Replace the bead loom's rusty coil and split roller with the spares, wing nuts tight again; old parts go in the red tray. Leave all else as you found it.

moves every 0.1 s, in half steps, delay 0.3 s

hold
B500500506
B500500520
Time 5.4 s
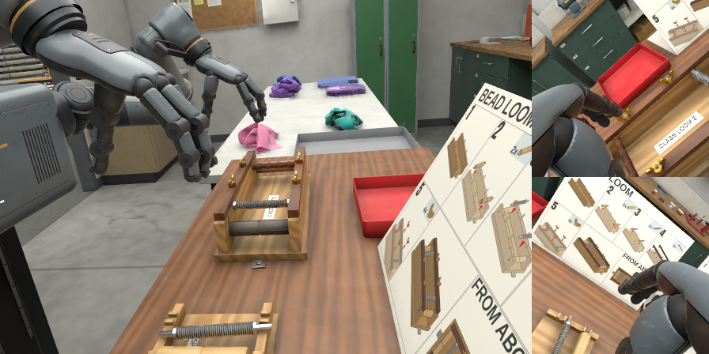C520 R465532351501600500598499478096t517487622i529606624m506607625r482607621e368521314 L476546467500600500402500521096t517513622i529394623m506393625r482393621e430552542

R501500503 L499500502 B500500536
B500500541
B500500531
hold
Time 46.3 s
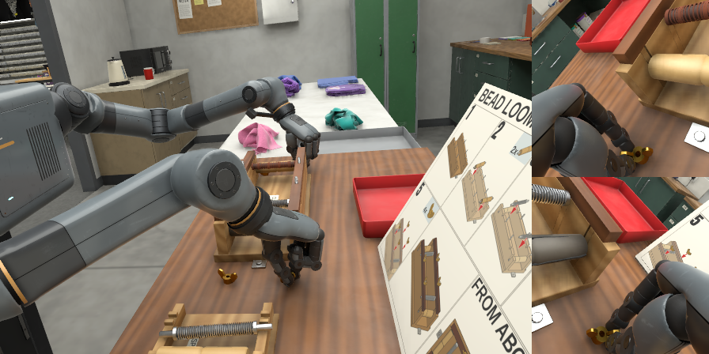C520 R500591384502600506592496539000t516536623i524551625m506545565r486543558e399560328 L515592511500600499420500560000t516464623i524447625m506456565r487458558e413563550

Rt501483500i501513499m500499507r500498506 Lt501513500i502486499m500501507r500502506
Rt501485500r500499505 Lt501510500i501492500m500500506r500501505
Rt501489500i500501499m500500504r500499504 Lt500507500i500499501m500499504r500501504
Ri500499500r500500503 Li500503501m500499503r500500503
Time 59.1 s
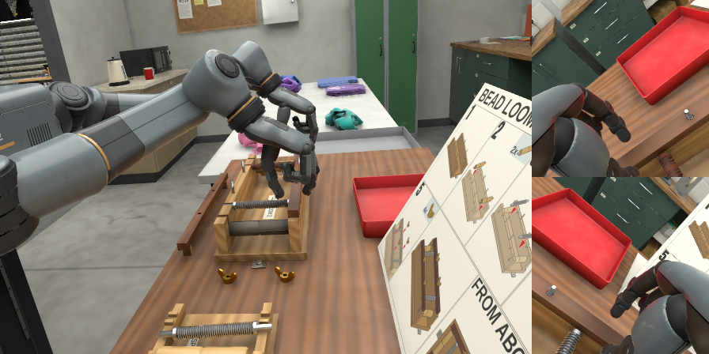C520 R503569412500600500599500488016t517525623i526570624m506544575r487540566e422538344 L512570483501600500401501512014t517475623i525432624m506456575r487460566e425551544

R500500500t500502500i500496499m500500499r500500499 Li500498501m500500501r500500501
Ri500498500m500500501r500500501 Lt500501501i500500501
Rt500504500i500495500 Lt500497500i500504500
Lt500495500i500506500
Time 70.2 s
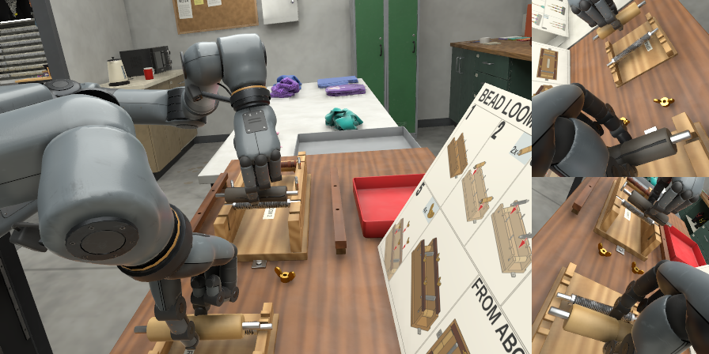C520 R472576342500600500537500593010t516528623i525564625m506545563r487542557e379530315 L490566409503598520485480597010t516472623i525437625m506455563r486458556e447543498

R520468584503502499500 L582498553489470496500
R519470586504502498500 L584500555489468496500e497498524
R520474588504502498500 L584508555489468496500e497500521
R521478589503502499500 L582514553489468496500e498502515
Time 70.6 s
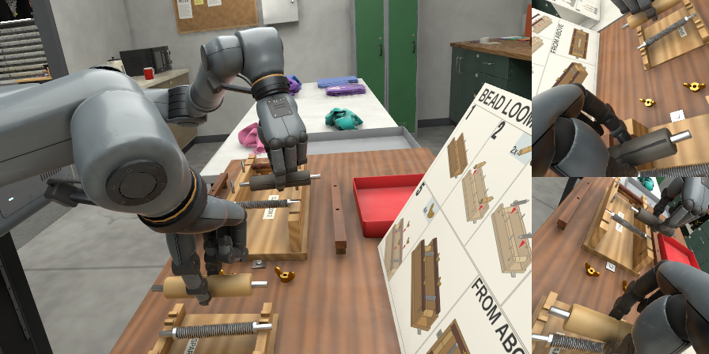C520 R476570355500600501538499592010t516528623i525564625m506545563r487542557e383531316 L502564417501599514468487594010t516472623i525437625m506455563r486458556e447544501

R521486589503502499500 L583520552487468495500
R520492591504502498500 L582524551487468495500
R520498591504502498500e544510524 L579530551489468496500
R520502588503502499500e546506525 L577532550490468494500
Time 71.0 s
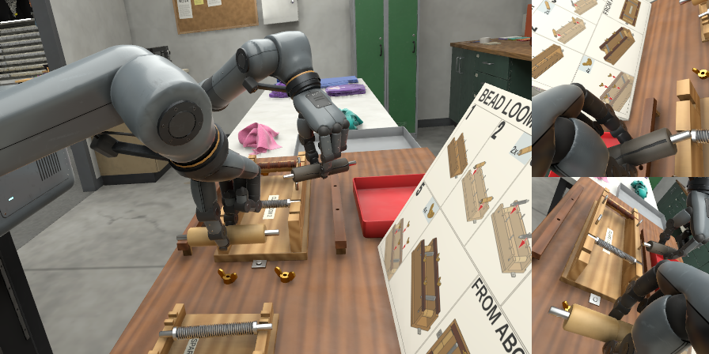C520 R481564377501600504540496592010t516528623i525564625m506545563r487542557e394533320 L523566431502600504443498582010t516472623i525437625m506455563r486458556e446544506

R519506581504502498500e542510527 L573534546490470494500
R517506573504502498500e535508523 L566532542490474494500
R512504558 L556526535491478495500
R509502543503500499500 L541518525493482496500
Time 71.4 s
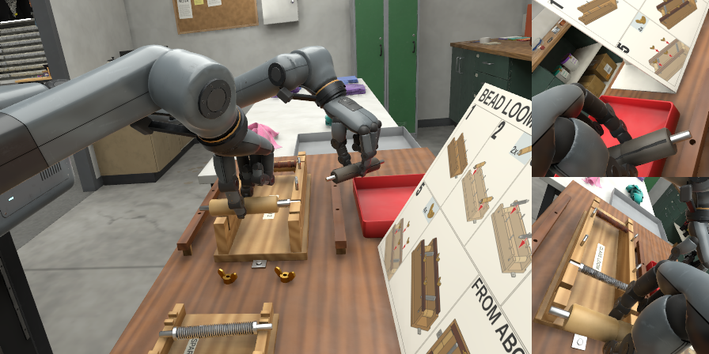C520 R485564397501600506541494591010t516528623i525564625m506545563r487542557e404535326 L540573442505600496425506566010t516472623i525437625m506455563r486458556e446546504

R505502524 L523510512497488498500
L506502501499496497500t504487497i499513496
hold
hold
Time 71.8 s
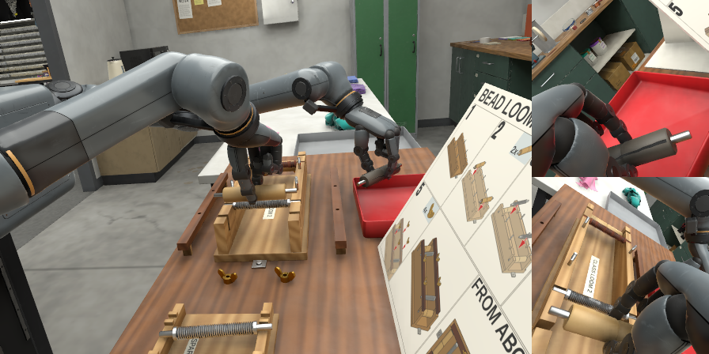C520 R488565409502600508542492591010t516528623i525564625m506545563r487542557e409536330 L552579449508599491416511553010t516472623i525437625m506455563r486458556e446546501

R500510500501500505500 L500516500
R501520498502498513500 L500536500
R501522498501496514500 L501544498
R501518498501496510500 L501540498
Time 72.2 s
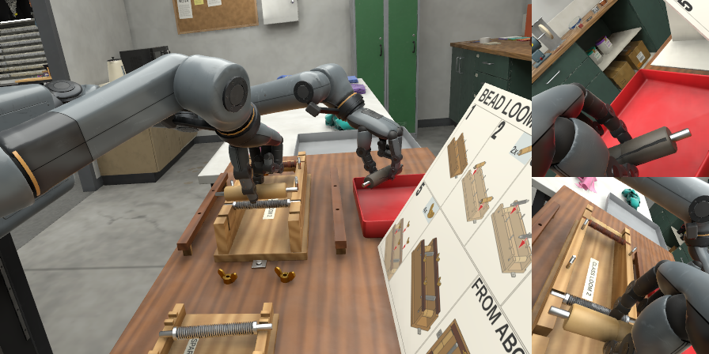C520 R488565409502600508542492591010t516528623i525564625m506545563r487542557e409536330 L552578449509599491416512553010t517473623i525437625m506455563r486458556e446547501

R498516499500498507500 L498528499
R498514499 L497520501t502490497i499510497
R500510500 Lt501497499i500503499
R501506498500500496500 L500502500t500501500i500499500
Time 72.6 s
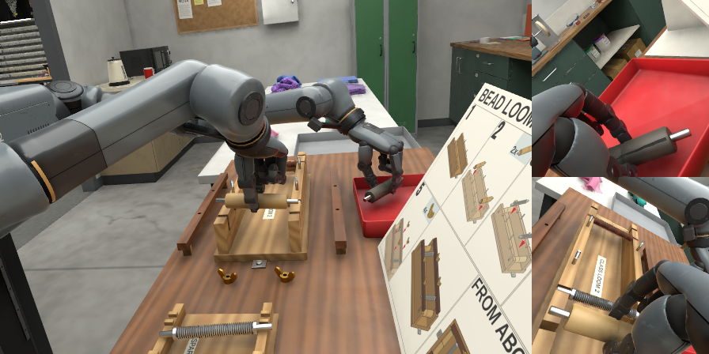C520 R488570409492599509540495591010t516528623i525564625m506545563r487542557e412538332 L552588449509599491416512553010t517473623i525437625m506455563r486458556e445551500

R500506496500500493500 Lt500501500i500499500
R498508496499500490500 Lt500501500i500498500
R498508503500500493500 Lt500502500i500498500
R499506509500502496500 L500496500t500505500i500494500m500501502r500501502
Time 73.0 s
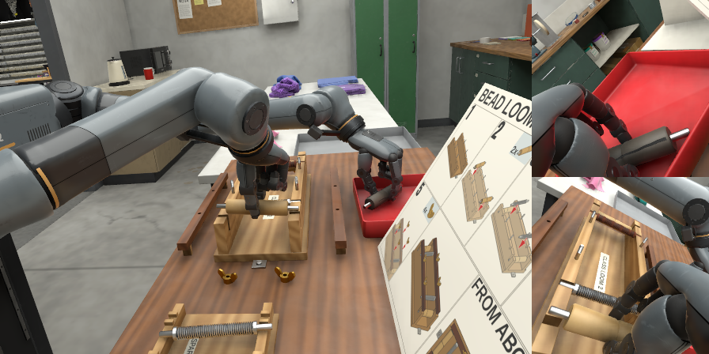C520 R488572408493599509540494591010t516528623i525564625m506545563r487542557e411539332 L552590449509599491416512553013t516474623i525435625m506455563r486458556e445552500

R498508503499500497500 L502486501t501506500i501493500m500501505r500501505
R498508492499500497500 L499472502t500504500m500500506r500501505
R498506496500500496500 L497462501i500498500m500500506r500501506
R499506506 L498458499m500500506r500501505
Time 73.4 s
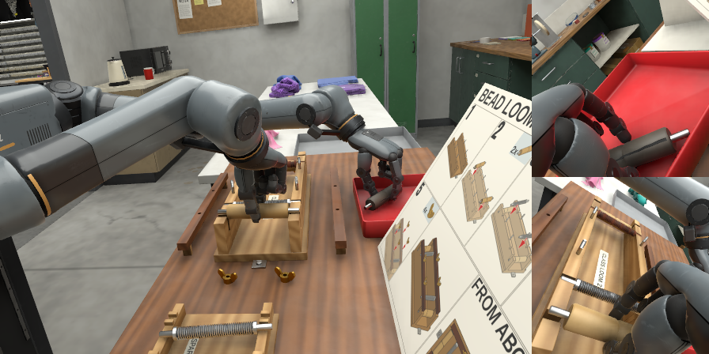C520 R488574409498600509540493591010t516528623i525564625m506545563r487542557e410540331 L552589449509599491416512553018t516478623i526431625m506455565r487458557e445551500

R500510504499500497500 L500454500m500501505r500501504
R500510500499500497500 L502456501
R499506497499500497500 L500472500r500500501
hold
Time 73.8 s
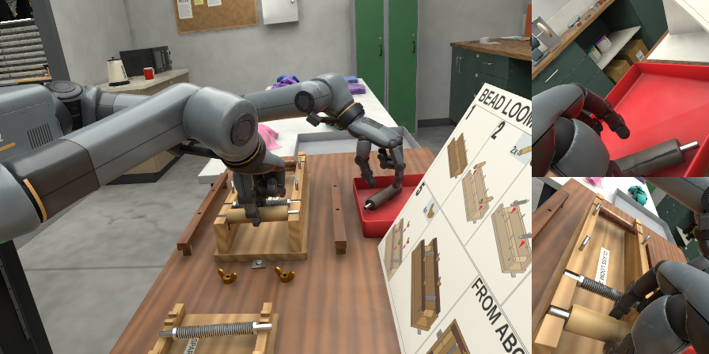C520 R488576409500600509540492591010t516528623i525564625m506545563r487542557e409541330 L552582449509599491416512553022t516480623i526427625m506456572r487460564e446549501

hold
L500500500
R500502500503500499500 L497498501
R498510499514500499500 L487494506502504501500e498496520
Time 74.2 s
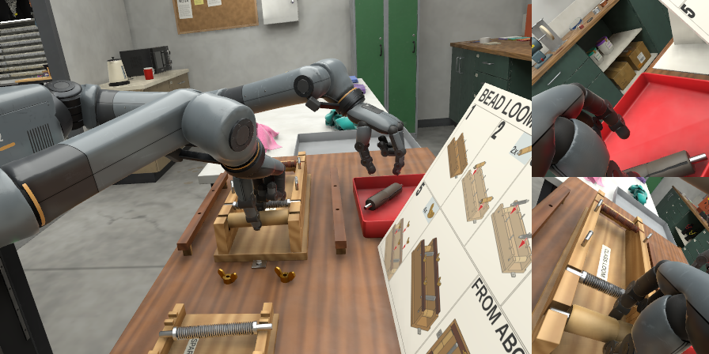C520 R488577408502600508540492591010t516528623i525563625m506545563r487542557e408541330 L552576449509599491416512553022t516481623i526427625m506457575r487460566e446546500

R499518495527500497500 L476488513502510501500t501497500i500503500
R500520493534500494500 L468482518502514501500t500495500i499505500
R499520495531500495500t503509498i499490497 L463482520502516501500
R499512497520502498500t501503499i500497499 L460480520503520502500t500497500i500503499
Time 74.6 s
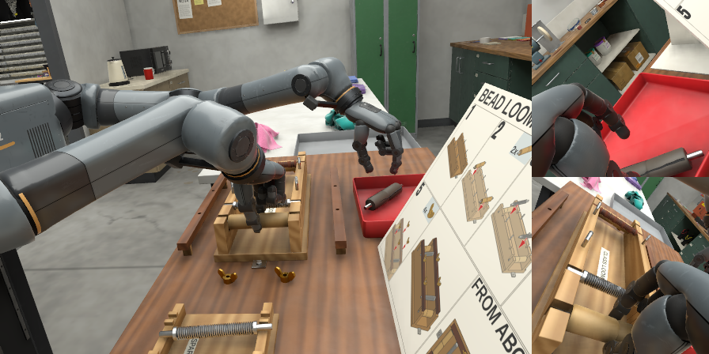C520 R488579408503598519539482590010t516528623i525563625m506545563r487542557e406544328 L549574450508599492418512556021t517480623i526428625m506457575r487460566e446546505

Rt500499500i500501500 L456480523502520504500t501493499i500507498m500500498r500500498
Rt500499500i500501500 L456478523502520504500t501500500i500501500m500499500r500500501
Rt500498500i500501500 L456478523503520502500t501497499i500504499m500500499r500499500
Rt500498500i500502500 L456478523503520502500t499502501i500497501m500500501r500500501
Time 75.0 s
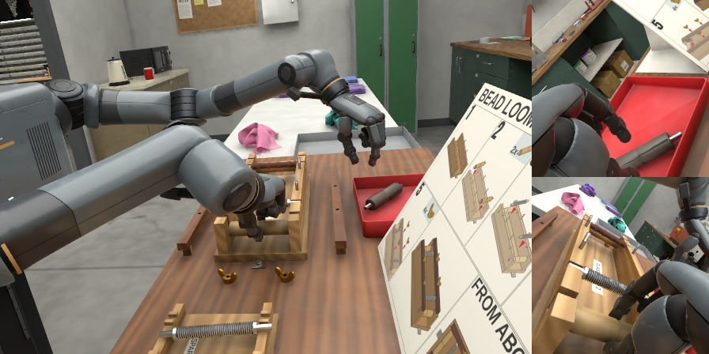C520 R488582408505594534539467586012t516527623i525565625m506545563r487542557e402550327 L540570454507600493426510567012t517474623i525434624m506457574r487460566e444547514

R498498499t501494500i501507500m500499502r500499501 L455480525502520504500t499502501i500497501m500500501
R499482497497498501500t501495500m500499505r500499505 L453482524502520504500
R498466492495498501500t501501500i500500499m500500506r500499505 L453484524503520502500
R492464470490498501500m500500506r500499506 L453484524502520501500
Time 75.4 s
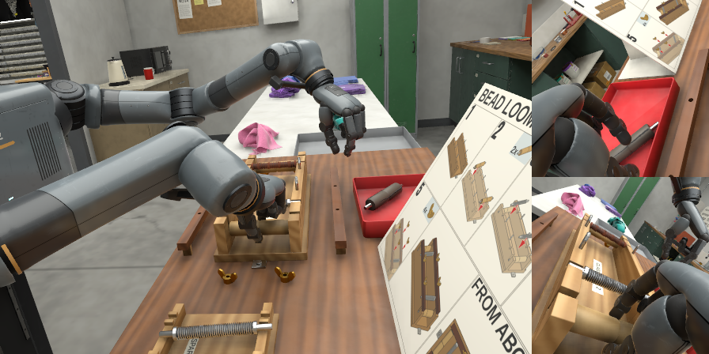C520 R488582408505594534539467586015t516525623i525567625m506545563r487542557e402550327 L532566459505600494435508576011t517474623i525435624m506456574r487460566e441547521

R485472447488498500500i500497500m500500506r500499505e479468481 L453488524502520504500
R482482424487498502500m500499505e468470476 L453492524502520504500
R479494411486498503500m500500503r500500502e465472477 L453498524503520502500
R477500405485498502500 L453502524503520502500e478500533
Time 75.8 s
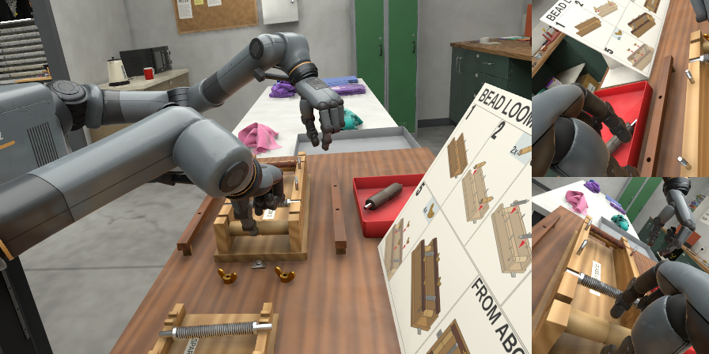C520 R486575401504596527538473588016t517524623i525568625m506544572r487540564e400544324 L520562465503600496449505586014t517475624i525433625m506456575r487460566e437548530

R477500405485498502500 L452506525502520504500
R476498407485496502500 L453504524502520504500
R476498407485496502500 L456508523502520504500
R478500408485498502500 L460508520501518503500
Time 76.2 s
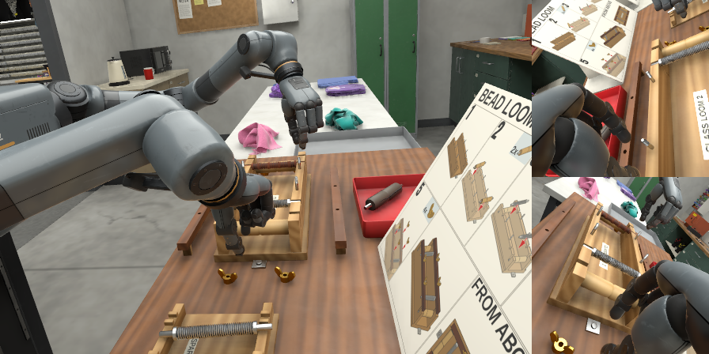C520 R482574383503598518537482591015t517524623i525568625m506544575r487540566e394540320 L511562469502600497461503592014t517475624i525433625m506456575r487460566e433548536

R478500415485498502500 L464508518502516501500
R482500429486498503500 L469506517502514501500
R487500443489498503500 L475506515503510502500
R493500468 L486502508
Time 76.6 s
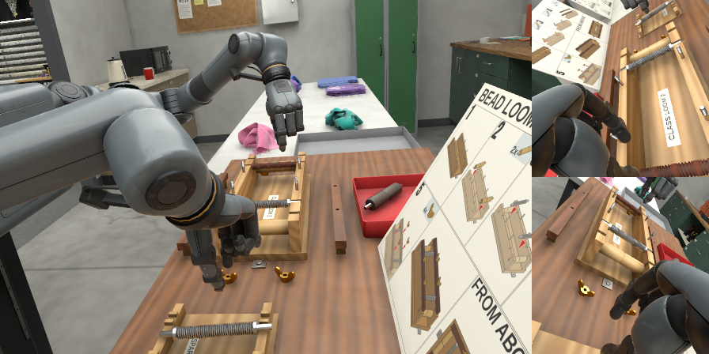C520 R477574363502600506536493593015t517524623i525568625m506544575r487540566e386536317 L502564474501600499475502597014t517475624i525433625m506456575r487460566e429549541

L496500502499502502500
hold
hold
R499518502 L500518500
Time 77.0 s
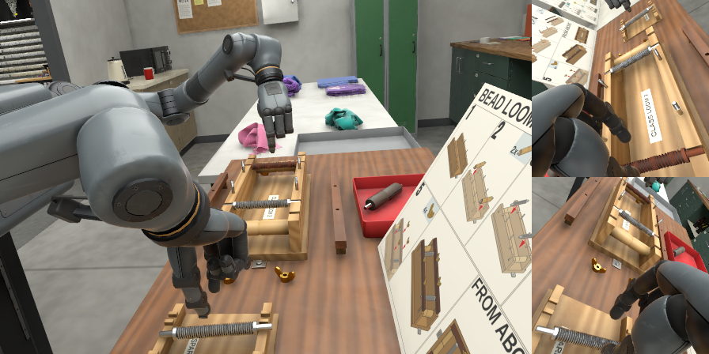C520 R475575352500600500535499594015t517524623i525568625m506544575r487540566e382533316 L497565476500600500480500598014t517475624i525433625m506456575r487460566e426550544

R498538503500498500500 L499536502
R499546502e500506500 L499544502
R502544501497498501500 L500542500503500499500
R500534500 L500532500
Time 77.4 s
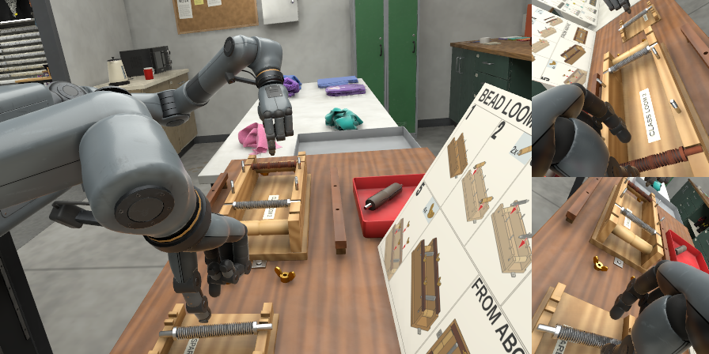C520 R474579352500600500534500594015t517524623i525568625m506544575r487540566e382535316 L497569476500600499481500598014t517475624i525433625m506456575r487460566e425552545

R499526502500498500500 L500522500
R499512502 L498512499
hold
hold
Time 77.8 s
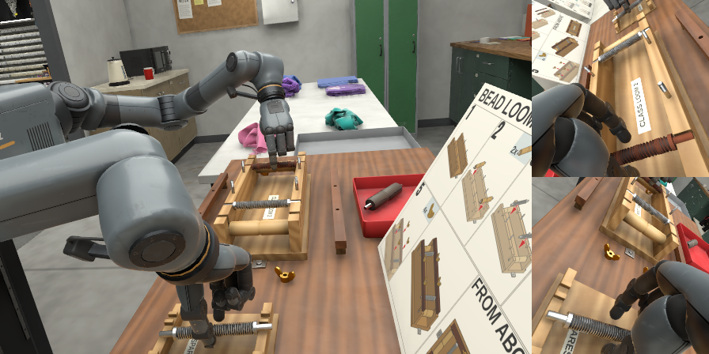C520 R475587353500600499533501594015t517524623i525568625m506544575r487540566e383536316 L497576477500600501481499598014t517475624i525433625m506456575r487460566e424554545

Rt500502500i500497500 Lt500495500i500503500
Rt500504500i500494500 Lt500493500i499505500
Li499506500
Rt500503501i500494500 Lt500494500i499506500
Rt500503501i500494500 Lt500495500i499506500
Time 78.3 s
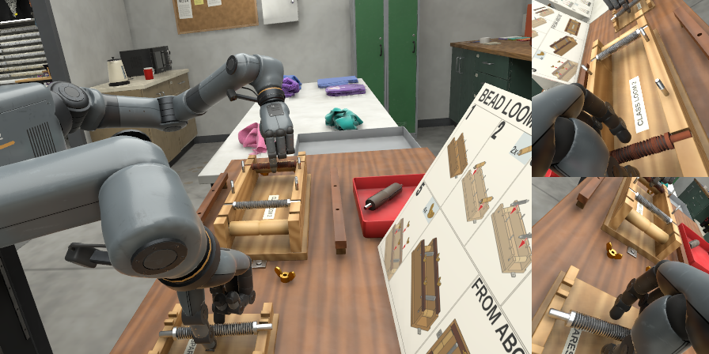C520 R475587353500600500533501594013t517525623i525566625m506544575r487540566e383537316 L497577476500600501481499598011t517473624i525434625m506456575r487460566e424554545

Rt500504500i500494500 Lt500499500
Rt499506500i499493500 Lt501495498i500506498
Rt500504499i500496499 Lt501489496i499510495m500500497r500500497
Rt501508498i499491496m500500498r500500499 Lt502485495i499513494
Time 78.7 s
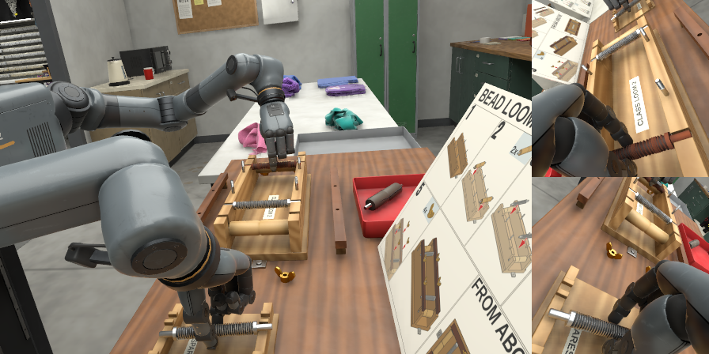C520 R475587353500600500533501594006t517529624i525559625m506544575r487540566e383537316 L497577477500600501481499598003t516468624i525440626m506456575r487460566e424554545

Rt502513496i499487494m500500497r500500497 Lm500500497r500500497
Rt502514495i499486494m500500497 L500498500m500500497r500500497
R500490500m500500497r500500497 L500490500m500500497r500500497
R500480500i499487495m500500497r500500497 L500482500m500500497r500500497
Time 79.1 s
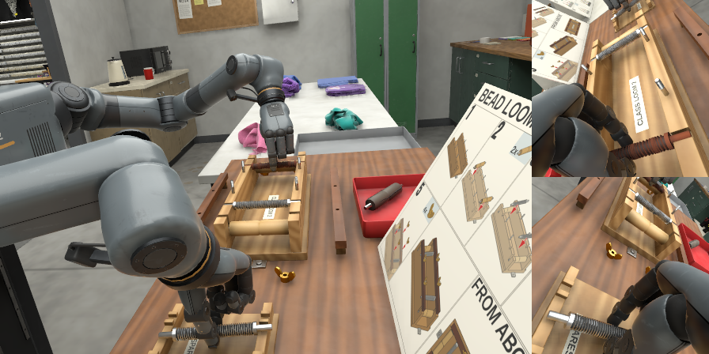C520 R475587353500600499533501594004t516531624i524557625m506544573r487540566e383537316 L497577477500600501481499598001t516466623i525441625m506456572r487460564e423554545

R500468500m500500497r500500497 L500472500
R500462500 L499466502m500500497r500499497
R500460500t504513497m500500497r500500497 L499464502
R498462499 L500466500m500500497
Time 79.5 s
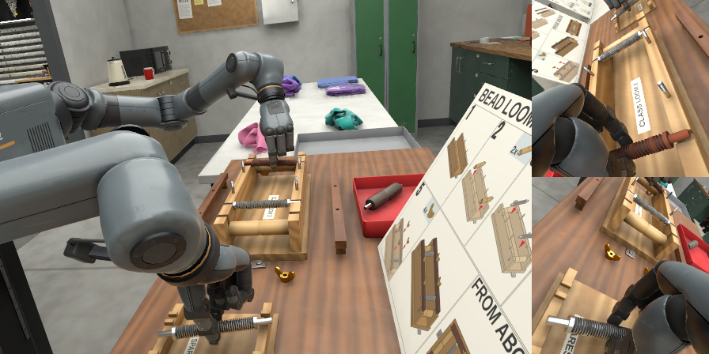C520 R475584353500600500533501594003t515532623i524557625m506544569r487540562e383535316 L497574476500600501481499598001t516466623i525441625m506456568r487460560e424553545

R500476500m500500497r500501498 L500478500m500500497r500499499
hold
Rm500501498r500501499
hold
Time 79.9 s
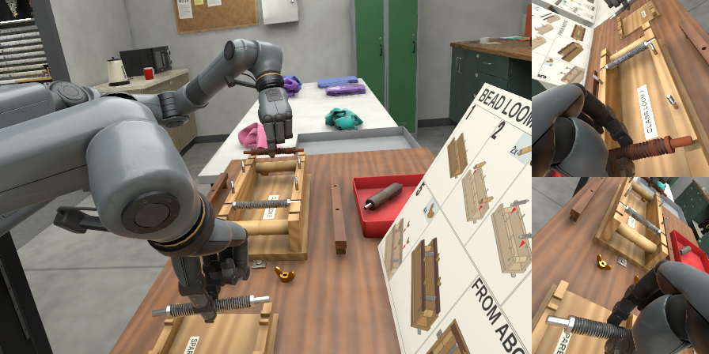C520 R475577353500600499533501594003t516531623i524557625m506544567r487540559e383534316 L497568477500600501481499598001t515466623i525441625m506456566r487459558e425551544

R500498504 L502498497500498500500
R502492520500502500500t504513496m500500499r500501499 L520490482498486499500
R508488537500504500500 L539480465497476498500
R512486551500504500500 L552476456497470498500t505488496m500499500r500499499
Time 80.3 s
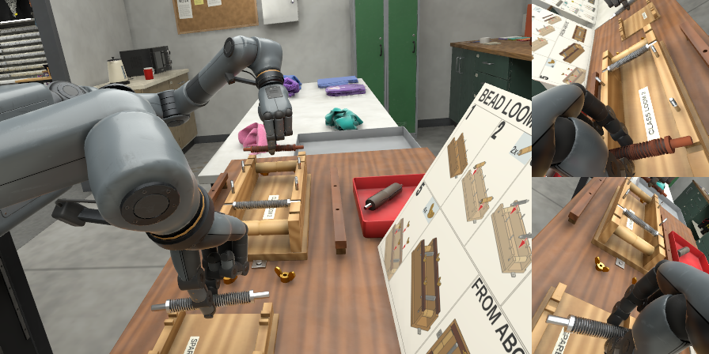C520 R475576353500600499533501594003t516532624i524557625m506545564r487541557e383534316 L497567476500600501480499598001t515466623i525441625m506456563r487458557e426551544

R514482559500504500500 L556480452497466498500
R517478566499506497500 L557482450497464498500
R516478570499506497500e529498510 L558486449497464498500
R516478570501506498500e530496513 L559494447496466495500
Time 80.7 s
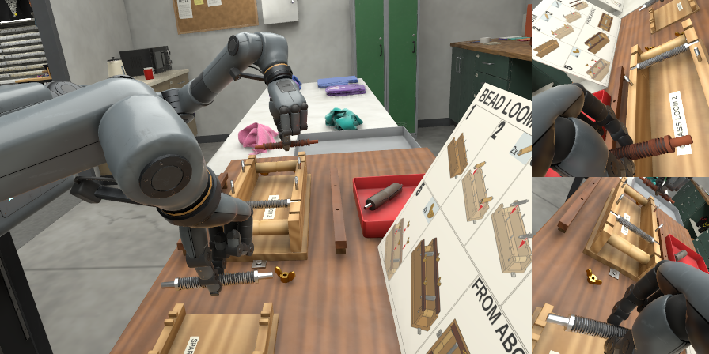C520 R477573363500600499536501593003t516532623i524557625m506545563r486542556e387534317 L508563467501600498460502591002t516466623i525441625m506455563r486457556e432549537

R516478570501506498500 L559504447496466495500
R515480569500506500500 L557514450498464496500
R516478570500506500500 L556522452498464496500
R516478570501506498500 L556528452496466495500
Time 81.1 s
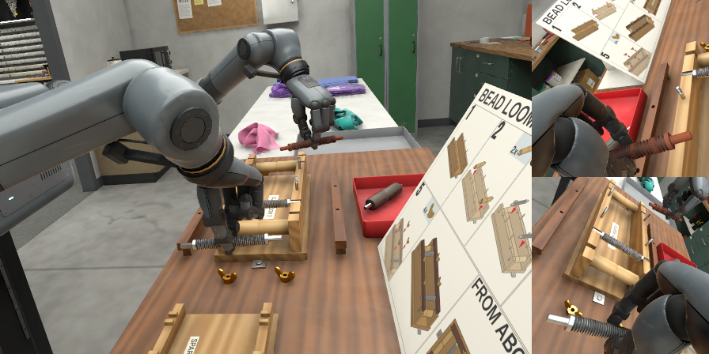C520 R481568379501600499540500592003t516532623i524557625m506545563r486542556e394534320 L521562456502600496437504578002t517466623i525441625m506455563r486457556e439547526

R516478570501506498500 L556532452496464495500
R516478568501506498500 L554534453496464495500
R513480564499506497500 L551536453496466495500
R512482558498506499500 L551538453496466495500
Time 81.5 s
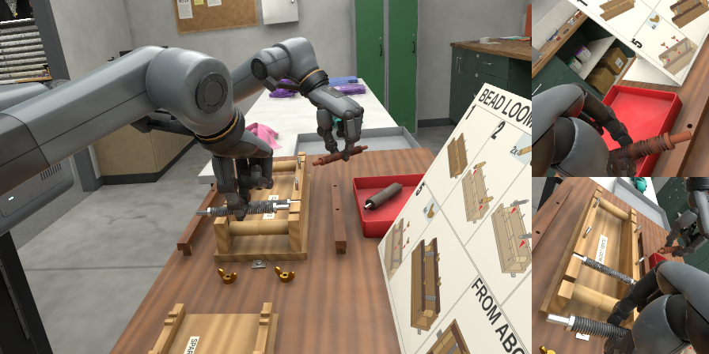C520 R485563395501600500544500590003t516532623i524557625m506545563r486542556e403535325 L534568446505600495419507558002t517466623i525441625m506455563r486457556e444548514

R510484550500504500500e531490523 L552536456497466498500
R509486540501504498500t505513496i499486494r500501500e522490518 L547532460497470498500
R508490530e519494516 L537524466498474496500
R501494517 L518514481
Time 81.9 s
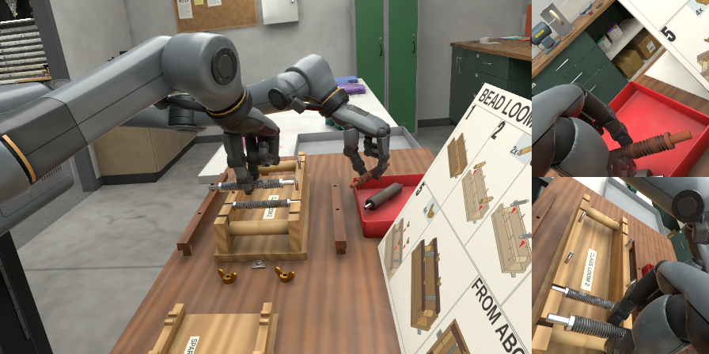C520 R487560406501600499548501588003t516532623i524557625m506545563r486542556e409534330 L544575437507600494408509538002t517467623i525441625m506455563r486457556e446548502

hold
L501498503499498497500
hold
L500500500
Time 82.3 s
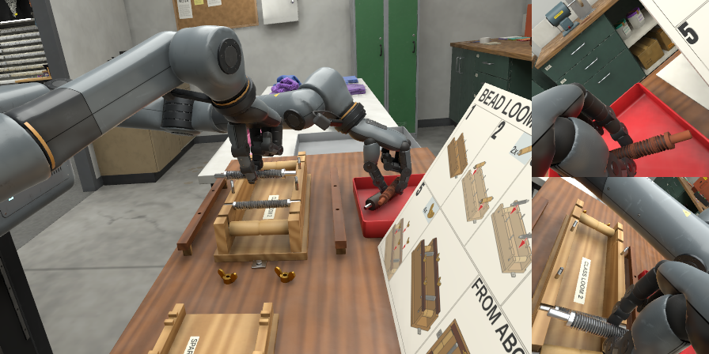C520 R488558412501600499549500587004t518531624i524557625m506545563r486543556e413533333 L551579431509599494403510524002t517466623i525441625m506455563r486457556e446546487

L500504500
L498518499
L497534501
L499542502501500498500
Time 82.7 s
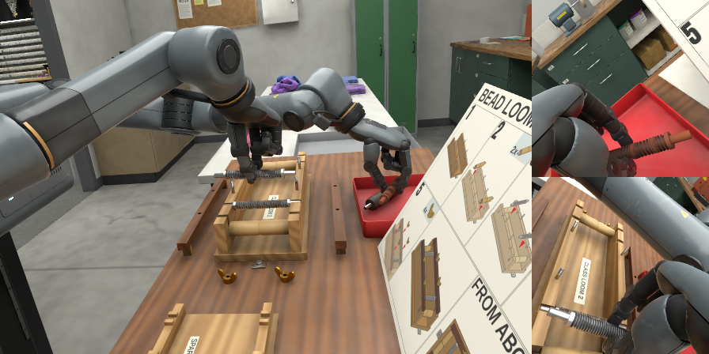C520 R488558412502600499549500587004t518531624i524557625m506545563r486543556e413533333 L551580431510599493403511523002t517466623i525441625m506455563r486457556e446546488

L500540500
L498532499t502487496
L498522499t502490498i499510497
Lt501497499i500503499
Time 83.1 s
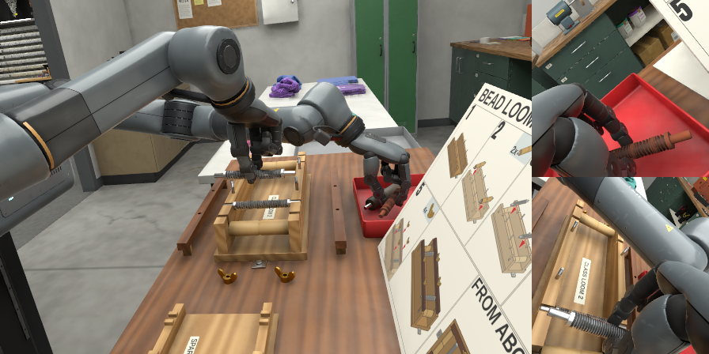C520 R488558412502600499549500587004t518531624i524557625m506545563r486543556e413533333 L551588432510599494403512523002t517466623i525441625m506455563r486457556e445550488

Lt501501500i500499500
L500502500t501502500i500499500
Li500499500
Lt500503500i500498500
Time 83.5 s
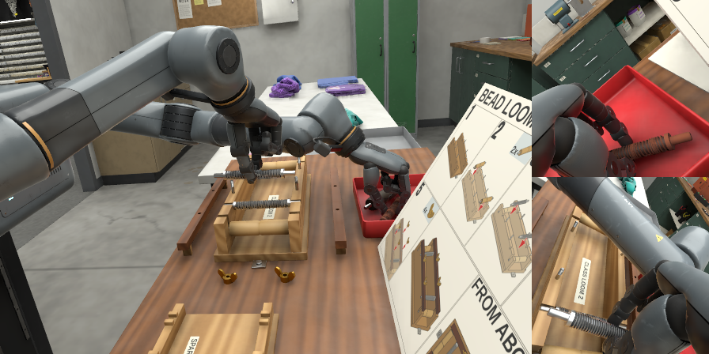C520 R488558412502600499549500587004t518531624i524557625m506545563r486543556e413533333 L550591431511599494403512523003t516467623i525440625m506455563r486457556e445552487

Lt500507500i500495499m500500502r500501502
Lt500510501i500494500m500501505r500501505
Lt500511501m500502507r500501505
Lt500510500i500497500m500501507r500501505
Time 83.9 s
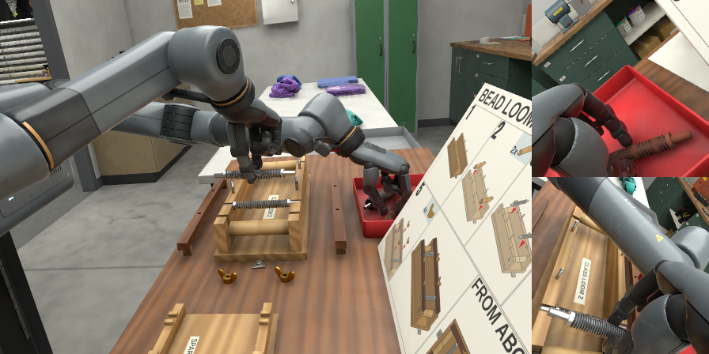C520 R488558412502600499549500587004t518531624i524557625m506545563r486543556e413533333 L551591431511599494403512523007t517469623i525436625m506455564r486457557e445552487

Lt500508500m500500506r500501505
Rt502514496i499487495 Lr500501504
Lt500504501r500501503
Lm500500501
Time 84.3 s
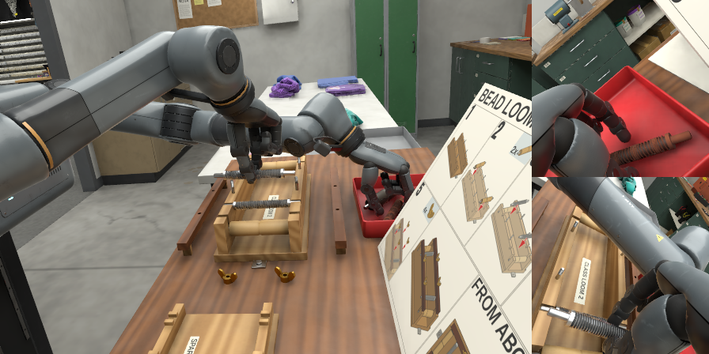C520 R488558412502600499549500587004t518531624i524557625m506545563r486543556e413533333 L551591431511599494403512523017t517478623i525432625m506457573r487459564e445552487

Lt500503501
Lt500502501
L499502502
L499488502t500501501e505492508
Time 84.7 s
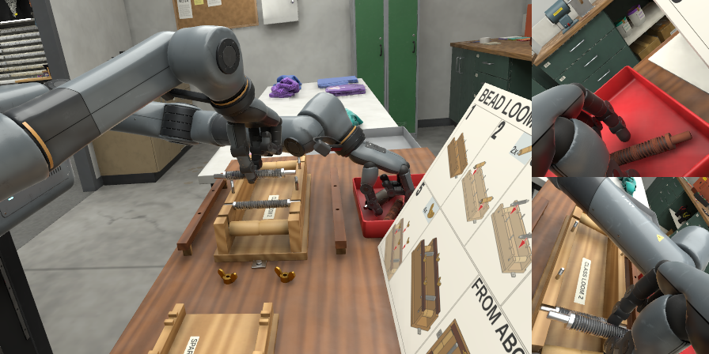C520 R488558412502600499549500587003t517531623i524557625m506545563r486543556e413533333 L551590431510599494403512523018t517478623i526431625m506457575r487460566e445551487

L501474503e506484510
L498470515500500500500t500498500
L493474531t500499499i500499500
L489474547501498503500t500499499
R501500505 L488468560502498504500i500499500
